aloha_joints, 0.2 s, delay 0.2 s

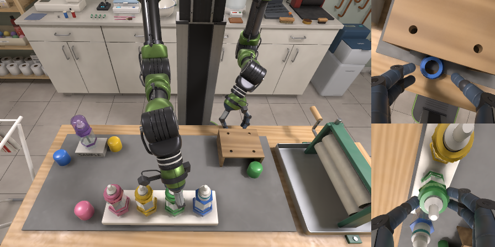R joints -8 39 73 10 -72 167, 737 -107 147, 0 1 -100, -93 -37 0, 43, tips 0 -31 145, 12 30 146, -12 30 147. L joints -10 -19 131 27 -80 107, 410 140 61, 32 13 -94, 21 -98 -6, 59, tips 0 39 145, 12 -37 146, -12 -37 147. Torso joints 671. Base. Camera 988 -83 734, -66 1 -75, 0 100 2
[-0.174, -0.339, 2.279, 0.475, -1.404, 1.868, 0.47, 0.000, 0.039, 0.145, 0.012, -0.037, 0.146, -0.012, -0.037, 0.147, -0.144, 0.672, 1.267, 0.167, -1.261, 2.909, 0.34, 0.000, -0.031, 0.145, 0.012, 0.030, 0.146, -0.012, 0.030, 0.147, 0.671, 0.000, 0.000, 0.000]

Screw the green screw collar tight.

[-0.174, -0.339, 2.279, 0.476, -1.404, 1.868, 0.47, 0.000, 0.038, 0.145, 0.012, -0.037, 0.146, -0.012, -0.037, 0.146, -0.106, 0.707, 1.207, 0.425, -1.355, 2.483, 0.39, 0.000, -0.034, 0.145, 0.012, 0.034, 0.146, -0.012, 0.034, 0.147, 0.671, 0.000, 0.000, 0.000]
